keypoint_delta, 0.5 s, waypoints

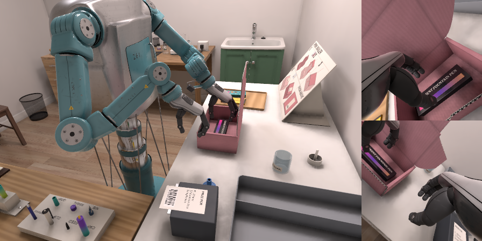R 10 420 648, -6 100 1, 98 7 -19, 44, tips 15 17 124, 21 76 125, 4 76 125. L 139 467 815, 1 100 -1, -95 1 32, 60, tips 15 -8 125, 21 -84 125, 4 -84 125. Base. Camera 553, -3 50 86, 100 6 0

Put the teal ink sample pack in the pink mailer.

R500500500496500502504500499t500499500i500500500m500500500 L520470569507500527493500477t500502500i500497500m500496500 B500501500
